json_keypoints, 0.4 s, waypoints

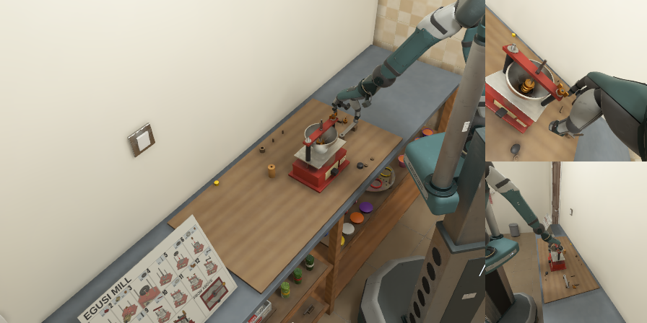R 378 312 247, 0 0 -100, 74 67 0, 44, tips 16 8 124, 13 91 125, 6 44 74. Base. Camera -890 777 1378, 70 -4 -71, -14 -99 -8
{"arm": {"points": [378.3, 312.1, 367.1, 354.2, 290.5, 247.1, 401.8, 333.8, 247.0], "thumb": [15.6, 7.8, 124.1], "index": [13.3, 90.8, 124.8], "middle": [6.4, 43.5, 73.9]}, "base": [0.0, 0.0, 0.000]}

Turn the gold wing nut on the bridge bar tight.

{"arm": {"points": [362.6, 311.2, 367.1, 340.8, 290.8, 247.1, 384.0, 331.9, 247.1], "thumb": [15.5, 8.0, 124.1], "index": [14.2, 81.7, 125.7], "middle": [6.4, 43.5, 74.0]}, "base": [-0.1, 0.0, 0.000]}
